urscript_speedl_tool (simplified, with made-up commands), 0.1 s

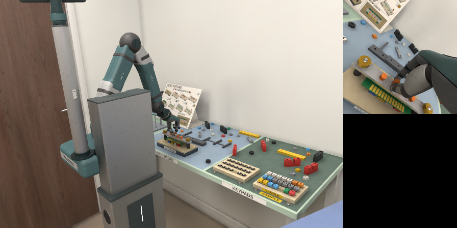R -15 561 1433, 3 100 8, 76 -8 65, 1, tips 16 35 124, 16 57 126, 7 45 63. Base. Camera 1518, -2 30 96, 100 6 0

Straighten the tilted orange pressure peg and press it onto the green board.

speedl(in_tool([0.000, -0.002, 0.011, 0.00, 0.00, 0.00]), a=5)
rq_move(255)
set_thumb([0.000, 0.000, 0.000])
set_index([0.000, 0.000, 0.000])
set_middle([0.000, 0.000, 0.000])
set_base([0.000, 0.000, 0.00])
